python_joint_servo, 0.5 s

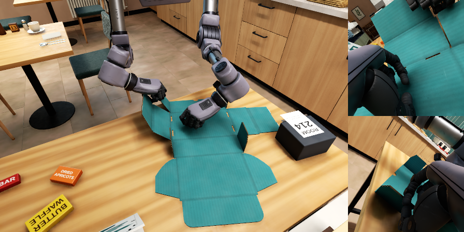R joints 15 3 103 60 -106 -66, 457 -118 55, 0 29 -96, -1 96 29, 0, tips 15 38 108, 21 50 105, 5 44 68, -12 42 60, -27 39 55. L joints 37 -13 58 41 -84 -72, 579 -19 5, -4 -28 -96, -16 95 -27, 4, tips 16 -33 109, 22 -61 109, 5 -44 74, -11 -40 66, -27 -38 60. Torso joints 437. Base. Camera 1144 -178 567, -74 13 -66, 20 98 -4
right.servo_j([0.265, 0.054, 1.804, 1.056, -1.857, -1.156])
right.gripper.move(0.000)
right.move_thumb(0.015, 0.038, 0.108)
right.move_index(0.021, 0.050, 0.105)
right.move_middle(0.005, 0.044, 0.068)
right.move_ring(-0.012, 0.042, 0.060)
right.move_little(-0.027, 0.039, 0.055)
left.servo_j([0.645, -0.233, 1.012, 0.716, -1.469, -1.264])
left.gripper.move(0.004)
left.move_thumb(0.016, -0.033, 0.109)
left.move_index(0.022, -0.061, 0.109)
left.move_middle(0.005, -0.044, 0.074)
left.move_ring(-0.011, -0.040, 0.066)
left.move_little(-0.027, -0.038, 0.060)
torso.move(0.437)
base.move(0.000, 0.000, 0.000)

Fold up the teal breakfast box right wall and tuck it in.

right.servo_j([0.424, 0.031, 1.597, 1.010, -1.840, -1.203])
right.move_thumb(0.018, 0.055, 0.099)
right.move_index(0.020, 0.040, 0.100)
right.move_middle(0.005, 0.044, 0.066)
right.move_ring(-0.012, 0.041, 0.058)
right.move_little(-0.028, 0.039, 0.054)
left.servo_j([0.619, -0.223, 1.008, 0.748, -1.456, -1.279])
left.gripper.move(0.007)
left.move_thumb(0.020, -0.029, 0.109)
left.move_little(-0.027, -0.037, 0.060)
base.move(0.000, 0.000, -0.001)
